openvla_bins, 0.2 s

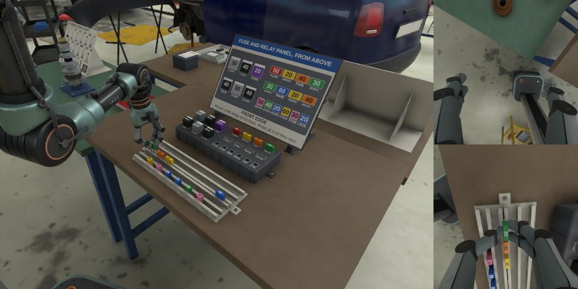R -212 -6 898, 6 76 65, 68 -51 54, 2, tips 0 -10 145, 12 9 146, -12 9 146. L -733 -303 1010, -1 81 59, 96 18 -23, 126, tips 0 75 145, 12 -74 147, -12 -74 147. Base. Camera 1442, 1 -81 -59

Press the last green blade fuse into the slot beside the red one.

141 106 113 128 128 128 0 128 128 128 128 128 128 128 128 128 128 128 128 128 128 128 255 128 128 128 128 128 128 128 128 128 128 128 128
